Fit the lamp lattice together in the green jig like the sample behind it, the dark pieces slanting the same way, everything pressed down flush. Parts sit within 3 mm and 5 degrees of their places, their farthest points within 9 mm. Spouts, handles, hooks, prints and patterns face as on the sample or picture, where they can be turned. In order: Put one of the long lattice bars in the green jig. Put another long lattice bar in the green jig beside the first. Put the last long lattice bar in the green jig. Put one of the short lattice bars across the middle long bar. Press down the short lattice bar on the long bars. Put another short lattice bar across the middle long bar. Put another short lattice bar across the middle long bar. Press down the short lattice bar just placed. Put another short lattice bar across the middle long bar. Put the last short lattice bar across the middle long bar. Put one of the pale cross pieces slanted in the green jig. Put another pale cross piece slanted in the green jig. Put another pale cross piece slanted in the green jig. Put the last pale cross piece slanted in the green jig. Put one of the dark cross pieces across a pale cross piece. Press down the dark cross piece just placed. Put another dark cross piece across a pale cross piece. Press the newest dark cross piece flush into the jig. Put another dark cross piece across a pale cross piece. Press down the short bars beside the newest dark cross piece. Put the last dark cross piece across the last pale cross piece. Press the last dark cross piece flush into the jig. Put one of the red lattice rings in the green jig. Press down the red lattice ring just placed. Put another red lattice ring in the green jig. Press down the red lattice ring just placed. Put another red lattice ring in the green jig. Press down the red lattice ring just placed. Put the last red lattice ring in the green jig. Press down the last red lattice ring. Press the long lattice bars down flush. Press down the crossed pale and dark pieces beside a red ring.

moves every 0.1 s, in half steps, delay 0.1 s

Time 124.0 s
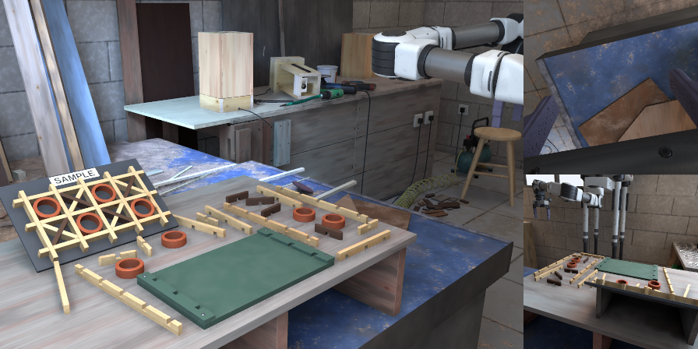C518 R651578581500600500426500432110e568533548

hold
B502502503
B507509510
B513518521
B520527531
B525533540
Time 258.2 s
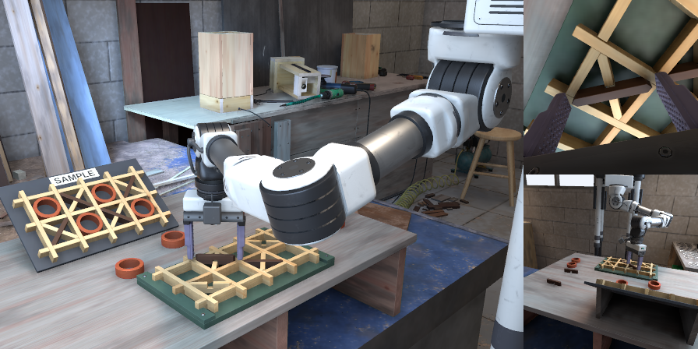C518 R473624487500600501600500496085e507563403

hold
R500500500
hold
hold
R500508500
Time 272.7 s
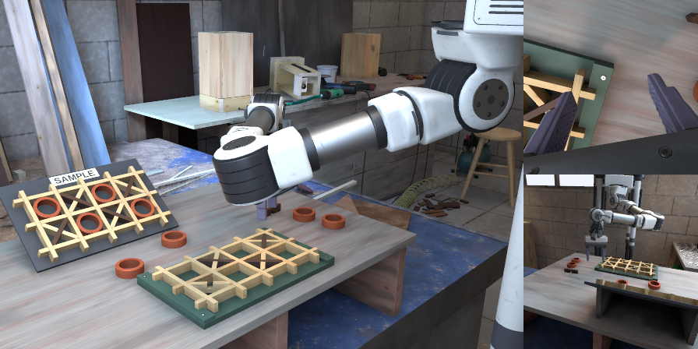C518 R500619538500600500538500593086e489565451

R511508617502540500500e501496615
R511518605502536500500
R508528584502530502500
R505534551502518502500
R501532522502508500500
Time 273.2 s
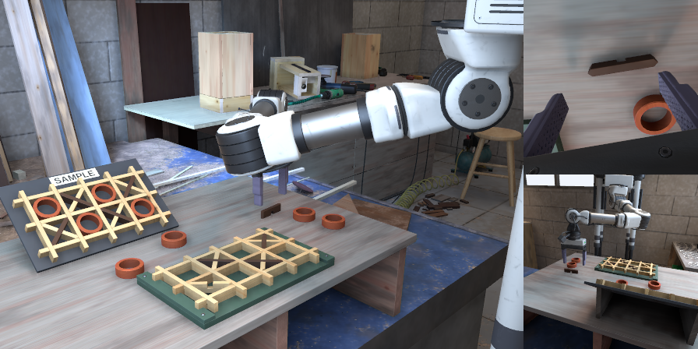C518 R503623562500600499563500578091e490564472

R499520504
R498508500500500500500
hold
hold
R500510500
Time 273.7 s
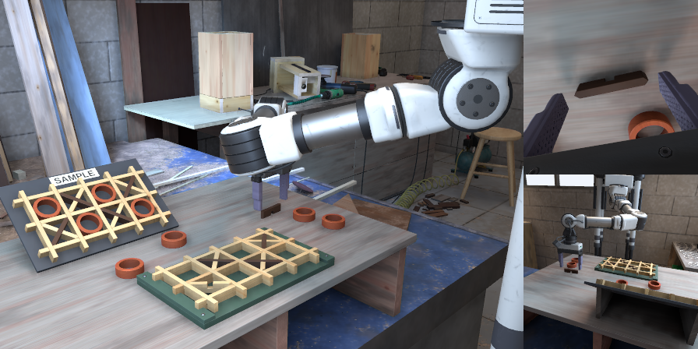C518 R503627565500600500566500575091e491565475

R500518500
R500522500
R498516500
R500510500
hold
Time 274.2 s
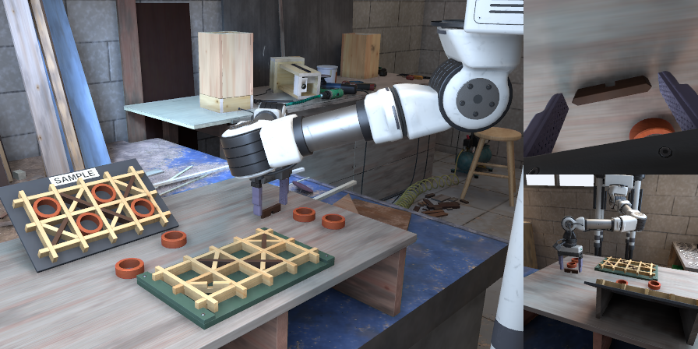C518 R503631565500600499566501576091e491567475

hold
R500500500500500500460
R500500500500500500460
R500500500500500500460
hold
R500500500500500500460
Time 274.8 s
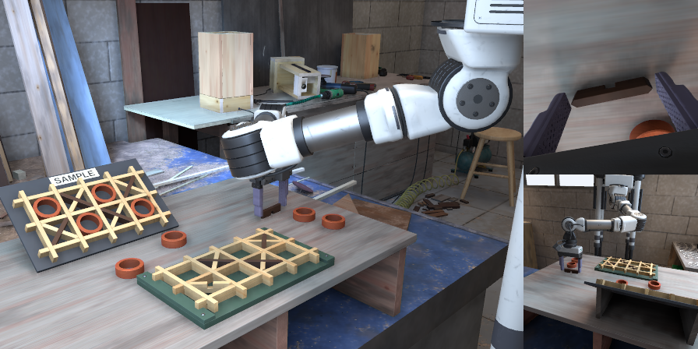C518 R503631565500600500566501576078e491567475

R500500500500500500490
R500500500500500500490
R500500500500500500490
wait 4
R500476500
R499452496500498500500
R489440466500492500500
R480446432500486500500
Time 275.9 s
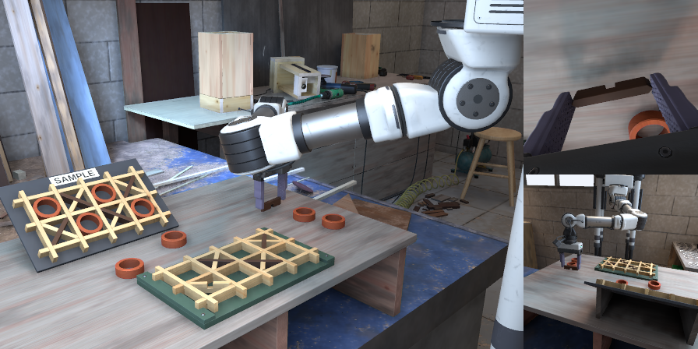C518 R502624562500600500564501577076e490564473

R471464405500482500500
R467482392498480500500
R466496386498480498500e504512387
R466498384498478498500
R466500384500478500500
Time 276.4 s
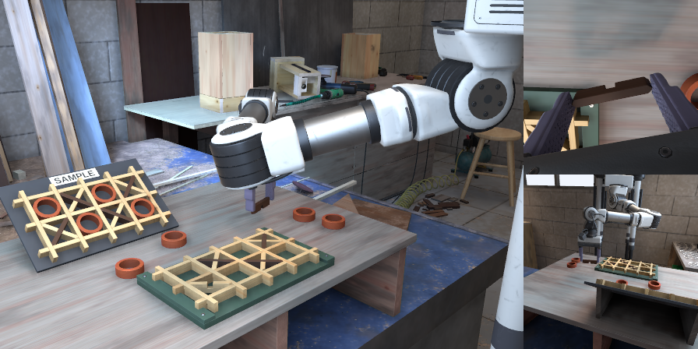C518 R495619539500600500552500586076e488563452

R466500386500478500500
R466502386498478500500
R466500386498478500500
R466500386498478500500e548502396
R466500386500478500500
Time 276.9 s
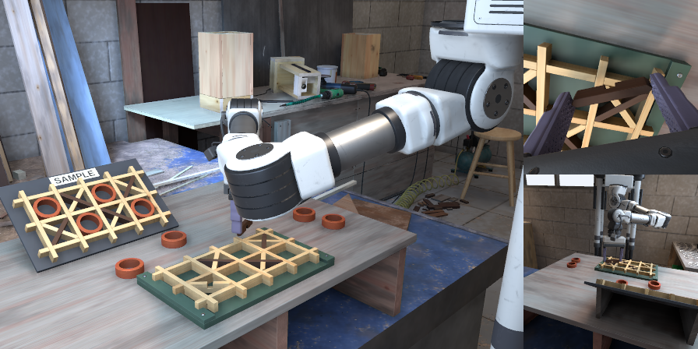C518 R486618510500600500534500594076e495563422

R464500386500478500500
R464500386498478500500
R466500386498478500500
R466502388498480500500
R468506398500482500500e561502440
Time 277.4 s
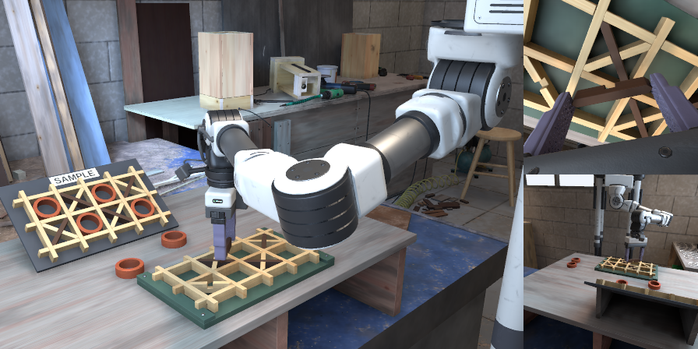C518 R478618480500600500515500599076e510562399

R474512413500484500500e553504453
R482518441500488500500
R490520468
R496514489500498500500
hold
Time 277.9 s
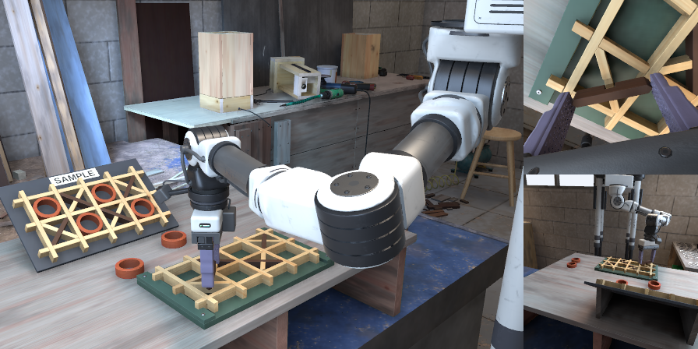C518 R473622464500600500505500600076e522563388

hold
hold
R500504500
R500506500500498500500
R500510500
R500510500
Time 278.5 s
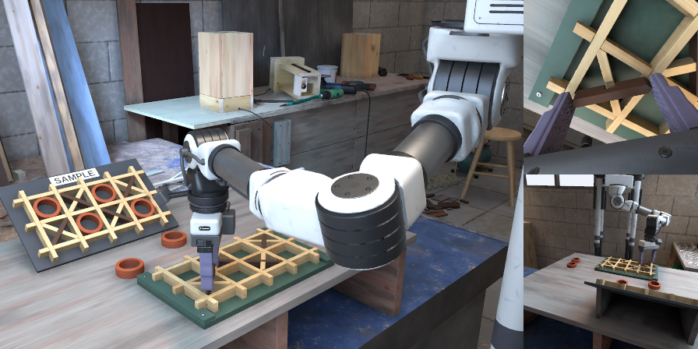C518 R473623464500600500504500600076e522563388

R500514500
R500514500
R500510500
hold
R500502500
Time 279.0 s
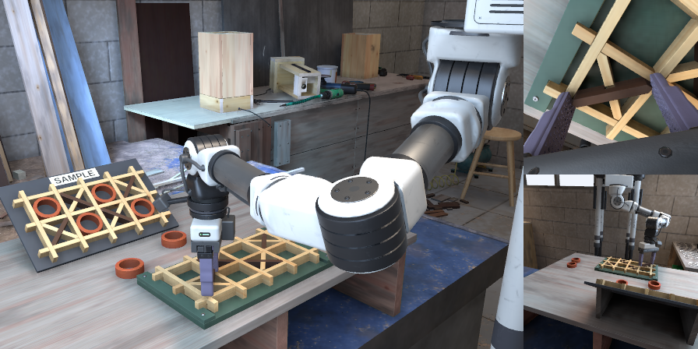C518 R473626464500600500504500600076e523564388

hold
R500502500500500500510
R500502500500500500509
hold
hold
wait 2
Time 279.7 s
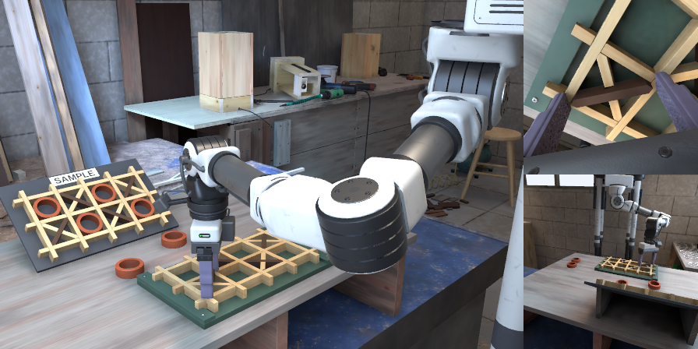C518 R473626464500600500504500600085e523564388

R500498500
R500486500
R500474500498502500479
R500478500
hold
hold
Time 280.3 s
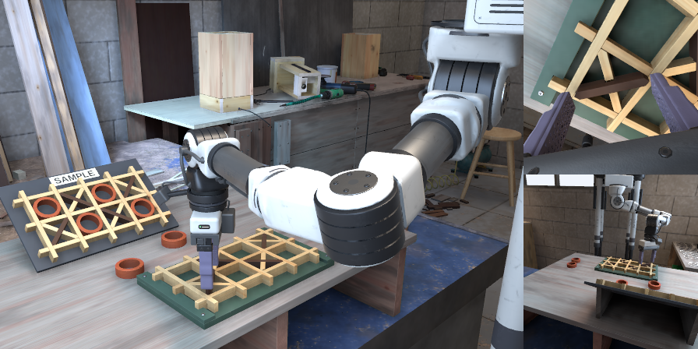C518 R473622464500600499505501600069e522562388

hold
hold
R500512500
R500526500
R500530500
R502526500
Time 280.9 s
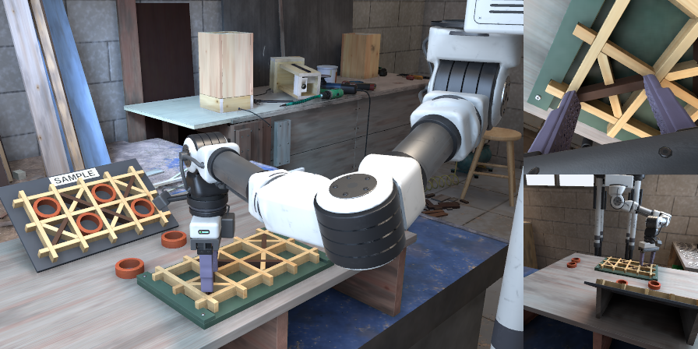C518 R473625464500600499504501600064e522563388

R500522500
R500526500
hold
hold
R500500500
R495476503e494494501
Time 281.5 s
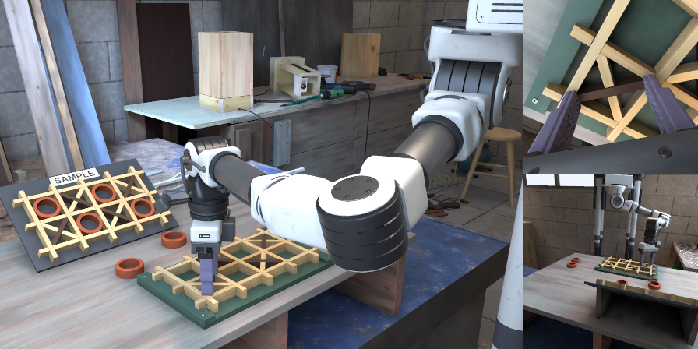C518 R473626464500600500505500600064e522564388

R469462520500506500500
R440460538500512502504
R416476550500514500500
R409490553500516500500
R407496553500516500500
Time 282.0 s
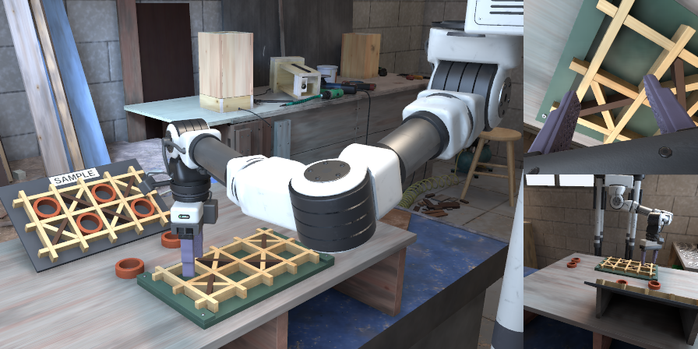C518 R462620470500600499511501599064e513561395

R407498555502516502500
R407506555502516502500
R412512552500516502500
R425522544500514502500
R443530532502510502500
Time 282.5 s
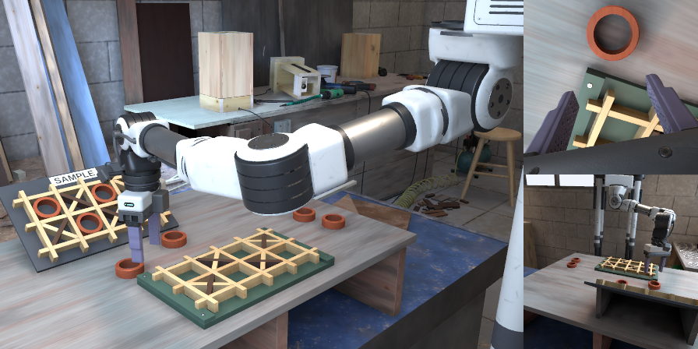C518 R439621483501600499525500597068e497557415

R467532517502506502500
R487526506
R498516502
hold
hold
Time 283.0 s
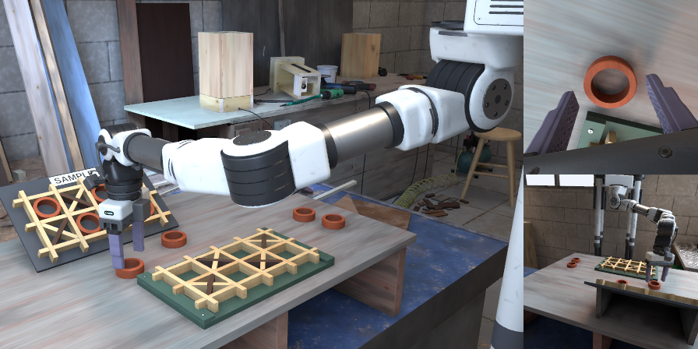C518 R432627488500600500530500595068e494559423

hold
R500510500
R498520500
R498522500
R500516500
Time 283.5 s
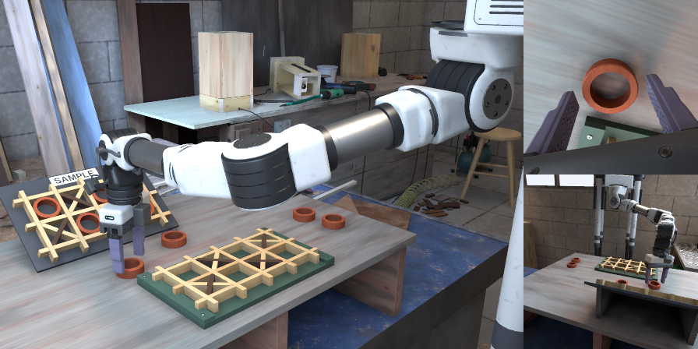C518 R431630488500600500530500595068e494561423

R500508500
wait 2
R500500500500500500460
R500500498500500500460
R500500498500500500460
R500500500500500500460
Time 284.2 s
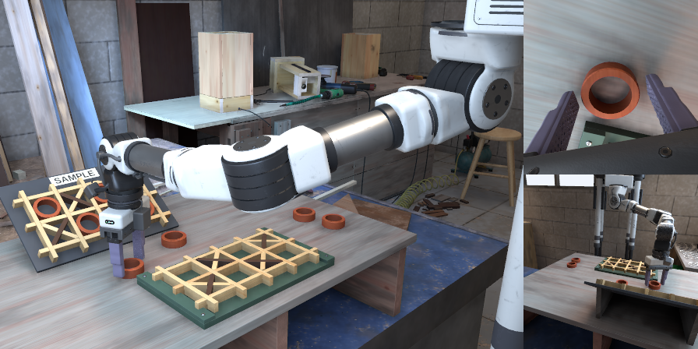C518 R431631488500600500530500595067e494561424

R500500502500500500460
R500500500500500500490
R500500500500500500490
R500500500500500500490
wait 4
R500476500
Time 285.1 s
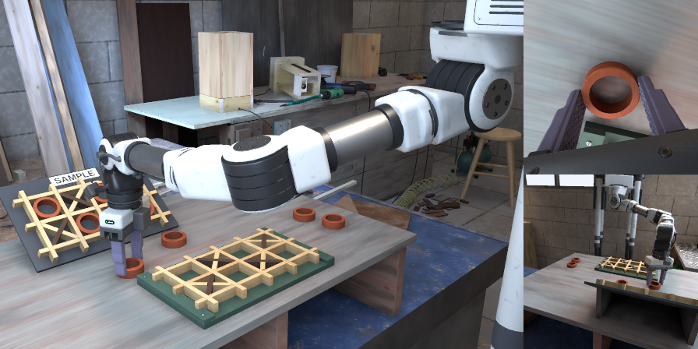C518 R431631488500600500530500595053e494561424

R504454499e499484492
R524440489498506500500e508480473
R547446481498512500500
R569462472500518500500
R584480466500520498500
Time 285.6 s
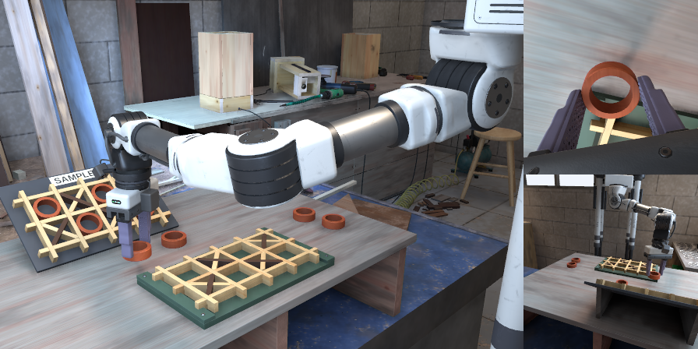C518 R437620485499600499535501594053e496557418

R590496463500522498500
R588502464500522498500
R575510469500518498500
R560516474500514498500
R537520485500510498500
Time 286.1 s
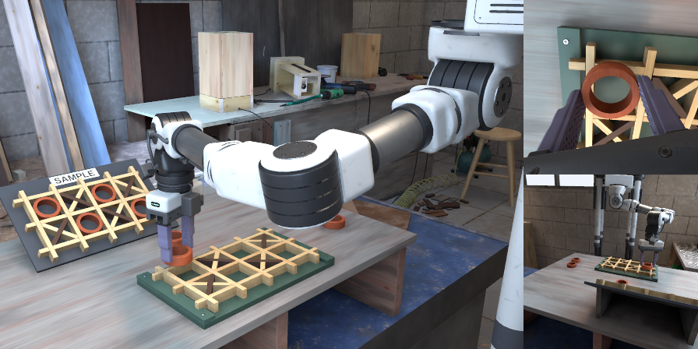C518 R458619477499600500550500586053e506557402

R517518492
R504512499
hold
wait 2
R500502500
R500506500
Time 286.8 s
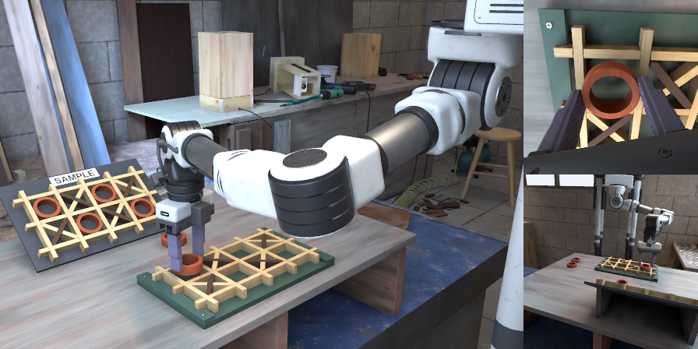C518 R461622476500600500553500585053e509559399

R500508500
R500510500
R500514500
R500516500
R500512500
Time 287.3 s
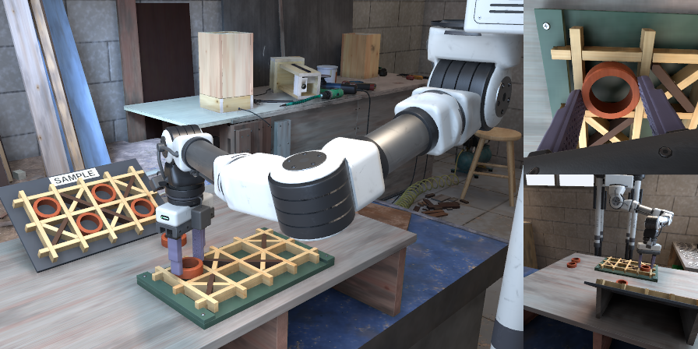C518 R461625476500600500553500585053e510560399

hold
hold
hold
R500502500500500500510
R500502500500500500509
hold
